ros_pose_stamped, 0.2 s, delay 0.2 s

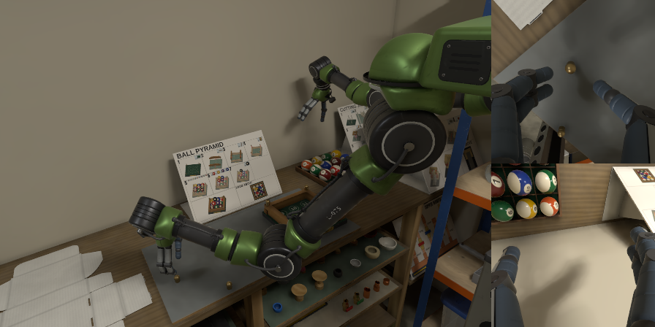R 832 -212 289, 16 31 -94, -11 95 30, 126, tips 0 -75 146, 12 74 147, -12 74 147. L 514 590 82, 0 0 -100, 77 -64 0, 47, tips 0 33 145, 12 -31 147, -12 -32 147. Base. Camera -251 716 741, 80 -42 -43, -49 -87 -8
right_pose: {position: {x: 0.8316, y: -0.2123, z: 0.2887}, orientation: {x: -0.040, y: 0.983, z: 0.155, w: 0.088}}
right_gripper: {position: 0.1261}
right_thumb: {thumb_x: 0.0000, thumb_y: -0.0749, thumb_z: 0.1456}
right_index: {index_x: 0.0115, index_y: 0.0737, index_z: 0.1467}
right_middle: {middle_x: -0.0115, middle_y: 0.0737, middle_z: 0.1467}
left_pose: {position: {x: 0.5143, y: 0.5905, z: 0.0821}, orientation: {x: 0.905, y: 0.425, z: -0.001, w: 0.001}}
left_gripper: {position: 0.0475}
left_thumb: {thumb_x: 0.0000, thumb_y: 0.0330, thumb_z: 0.1452}
left_index: {index_x: 0.0115, index_y: -0.0315, index_z: 0.1467}
left_middle: {middle_x: -0.0115, middle_y: -0.0317, middle_z: 0.1467}
base: {forward: 0.0000, left: 0.0000, turn_left: 0.000}

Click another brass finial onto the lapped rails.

right_pose: {position: {x: 0.8318, y: -0.2128, z: 0.2885}, orientation: {x: -0.040, y: 0.983, z: 0.155, w: 0.088}}
right_middle: {middle_x: -0.0115, middle_y: 0.0736, middle_z: 0.1468}
left_pose: {position: {x: 0.5138, y: 0.5925, z: 0.0627}, orientation: {x: 0.905, y: 0.425, z: 0.000, w: -0.002}}
left_gripper: {position: 0.0480}
left_thumb: {thumb_x: 0.0000, thumb_y: 0.0326, thumb_z: 0.1451}
left_index: {index_x: 0.0115, index_y: -0.0312, index_z: 0.1468}
left_middle: {middle_x: -0.0115, middle_y: -0.0316, middle_z: 0.1466}
base: {forward: 0.0002, left: 0.0002, turn_left: 0.000}
